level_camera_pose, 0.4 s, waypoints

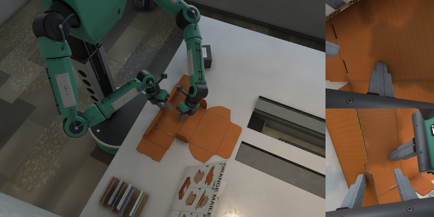R -19 1144 673, 42 88 -24, 77 -48 -42, 50. L 53 1204 638, -41 88 -26, 74 48 47, 0. Base. Camera 1218, -3 86 51, 100 3 0
R495786418542588476577452458050 L513801409459588474574548547000 B500500500

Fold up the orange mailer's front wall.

R498789416547585474574447459050 L513804410460588475574547548000
